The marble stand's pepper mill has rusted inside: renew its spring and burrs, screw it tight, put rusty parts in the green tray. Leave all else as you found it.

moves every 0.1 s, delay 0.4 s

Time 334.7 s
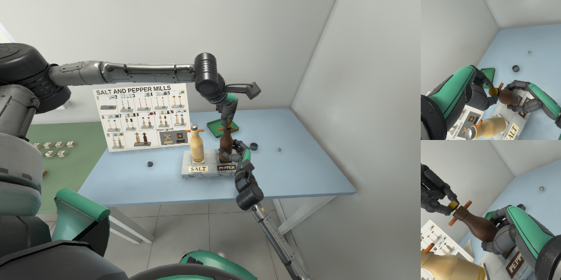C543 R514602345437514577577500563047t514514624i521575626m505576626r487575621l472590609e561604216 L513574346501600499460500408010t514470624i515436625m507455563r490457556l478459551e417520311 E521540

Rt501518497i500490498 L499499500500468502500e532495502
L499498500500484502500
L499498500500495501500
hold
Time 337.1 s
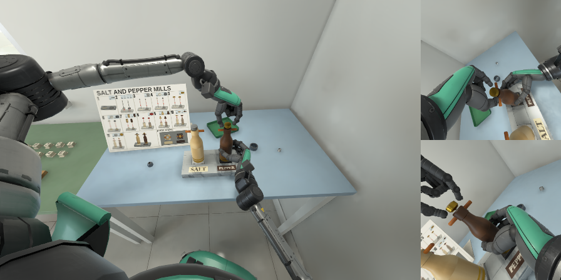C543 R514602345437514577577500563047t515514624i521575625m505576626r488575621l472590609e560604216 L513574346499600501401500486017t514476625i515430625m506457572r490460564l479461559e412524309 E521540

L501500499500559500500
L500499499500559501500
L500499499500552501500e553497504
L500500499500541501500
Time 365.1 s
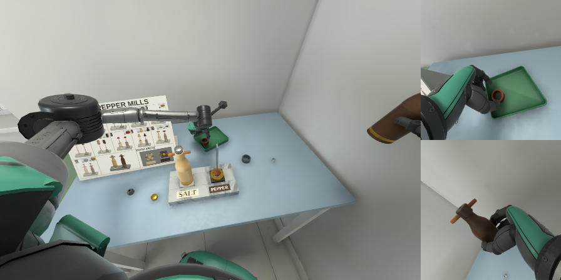C543 R603543307460513591592500540047t515514624i520575625m504575625r487573622l472590609e606570175 L488613377519597515562500422029t515484624i515423625m507457574r490459565l479462559e421543313 E521540

hold
L499500501
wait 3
Lt500501500i500498500
Lt500506501i500492501
Lt500516501i500482501
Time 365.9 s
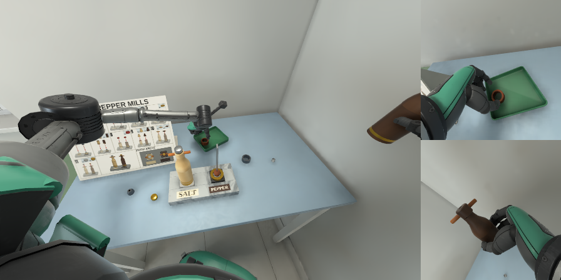C543 R603543307460513591592500540047t515514624i520575625m504575625r487573622l472590609e606570175 L488614377519597515562500422029t515484624i515423625m507457574r490459566l478461559e421543313 E521540

Lt500523500i500477499
Lt500521498i500481497
Lt500513497
hold
hold
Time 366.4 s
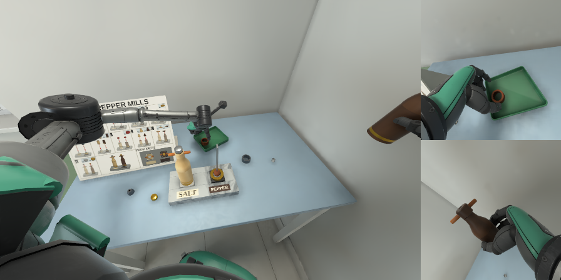C543 R603543307460513591592500540047t515514624i520575625m504575625r487573622l472590609e606570175 L488614377519597515562500422047t515495626i515409627m507457574r490459566l478461559e421543313 E521540

hold
L500489500t500490502i500505502
L500477500t500484502i500510502e496489500
L500460500t500485498i500511501e494482500
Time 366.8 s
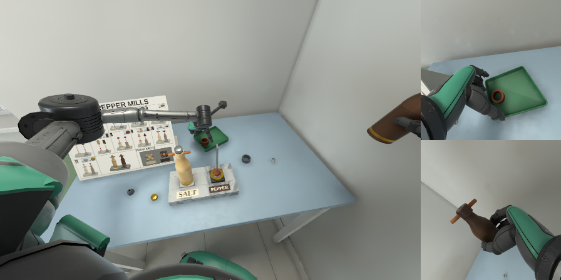C543 R603543307460513591592500540047t515514624i520575625m504575625r487573622l472590609e606570175 L488614377519597515562500422072t515512623i515394624m507457574r490459566l478461559e421543313 E521540

L500450499t500489493i500512496e493480499
L500443500t500490486i500510491e493480498
L500445499t500490485i500512484e494481498
L500455499t501489489i501511486e497484499
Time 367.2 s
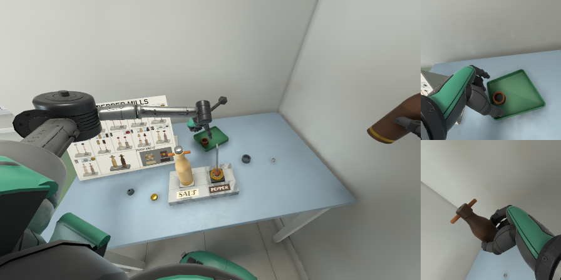C543 R603543307460514591592500540047t515514624i520575625m504575625r487573622l472590609e606570175 L488608377519597515562500422056t515500625i515403626m507457574r490459566l478461559e420541313 E521540

L500468500t500495495i501509492
L500483501t500497499i501503498
hold
Lt500497499i500503499m500500499r500500499l500499499
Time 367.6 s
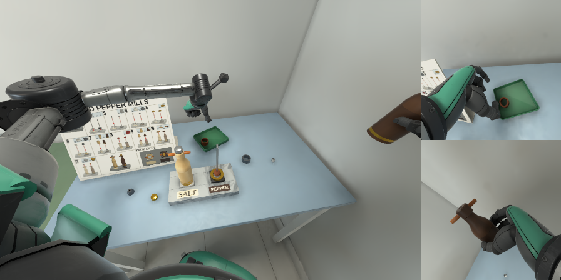C543 R603542307460513591592500540047t515514624i520575625m504575625r487573622l472590609e606570175 L488586377519597515562500422032t516486609i515420612m507457574r490459566l478461559e418533312 E521540

Lt500499500i500502500m500500501r500501500l501500500
Lt500499500i500502500m499500500
Li500499500m500500501r500500501l500500501 B497498502
B488494508
L500499498501500500500 B475487517
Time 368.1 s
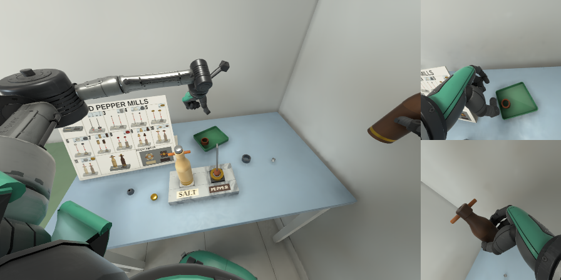C543 R603542306460514591592500540047t515514624i520575625m504575625r487573622l472590609e606570175 L488580377519597515562500422023t516480606i516427607m507457574r490459565l478461559e417530312 E521540

B465481524
B460478527
B461479527
B467482523
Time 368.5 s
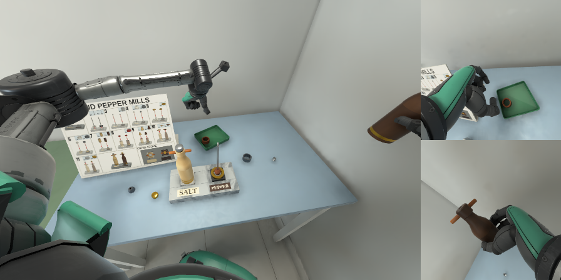C544 R603543306460514591592501540047t515514624i520575625m504575625r487573622l472590609e606569174 L488580376519597514562499422023t516479607i517426607m506457575r490460566l478461560e418530312 E521540

B478488516
hold
hold
hold
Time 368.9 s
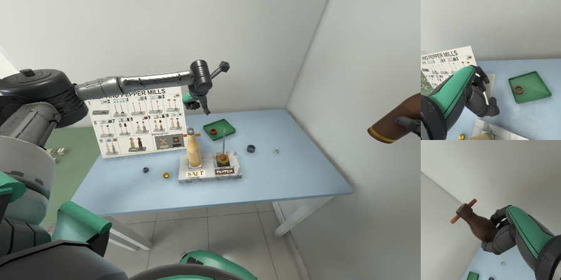C543 R603542307460513591592500540047t514514624i520575625m504575625r487573622l472590609e606570178 L488579377519597516562501422023t516479607i517426607m506457575r490460566l478461560e418531316 E521540

hold
hold
hold
hold
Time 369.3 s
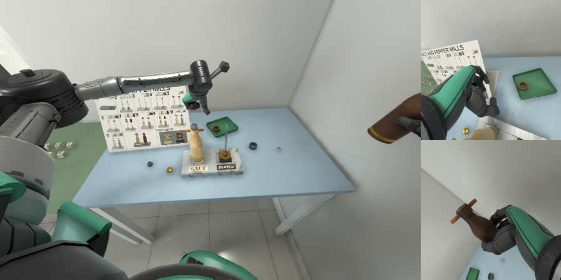C543 R603542306460514591592500540047t514514624i520575625m504575625r487573622l472590609e606570175 L488580376519597516562500422023t516479607i517426607m506457575r490460566l478461560e417530312 E521540

hold
L501492496
L504482489501499499500
L509474475501498499500
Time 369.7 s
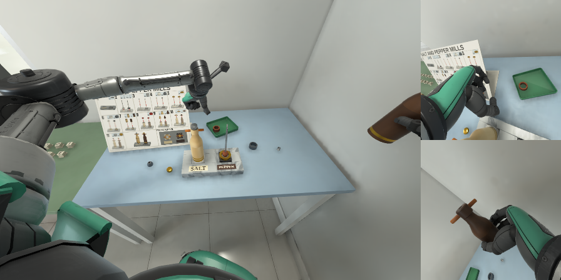C543 R603542307460513591592500540047t514514624i520575625m504575625r487573622l472590609e606570175 L488579377519597516562501422023t516479607i517426607m507457575r490460566l478461560e417531312 E521540

L513473462501497499500
L517478453501497498500
L518486448501497498500e505493502
L519494446501498498500e511495504
